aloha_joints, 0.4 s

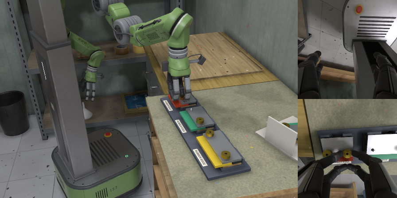R joints 87 15 34 65 119 150 140, 106 -687 924, 0 0 -100, -33 -95 0, 17, tips 19 -16 147, 18 17 147, -18 6 143, -18 -7 143. L joints -6 -20 -11 79 158 86 -111, 58 189 552, -42 0 -91, 0 -100 0, 126, tips 18 74 147, 18 -74 147, -18 -74 147, -18 74 147. Torso joints 746. Base. Camera -451 -1445 1465, 43 75 -50, 85 -53 -5
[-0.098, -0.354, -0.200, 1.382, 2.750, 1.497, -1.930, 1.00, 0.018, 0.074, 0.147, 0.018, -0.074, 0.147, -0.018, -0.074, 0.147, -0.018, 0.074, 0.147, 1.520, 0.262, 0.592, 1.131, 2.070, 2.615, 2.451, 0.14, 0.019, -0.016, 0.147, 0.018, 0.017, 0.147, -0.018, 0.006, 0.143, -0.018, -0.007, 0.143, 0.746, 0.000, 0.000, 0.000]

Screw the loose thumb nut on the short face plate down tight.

[-0.098, -0.353, -0.200, 1.380, 2.750, 1.496, -1.930, 1.00, 0.018, 0.074, 0.147, 0.018, -0.074, 0.147, -0.018, -0.074, 0.147, -0.018, 0.074, 0.147, 1.515, 0.269, 0.551, 1.181, 2.016, 2.675, 2.718, 0.02, 0.019, -0.006, 0.143, 0.018, 0.001, 0.141, -0.018, 0.002, 0.142, -0.018, -0.003, 0.141, 0.747, 0.000, 0.000, 0.000]
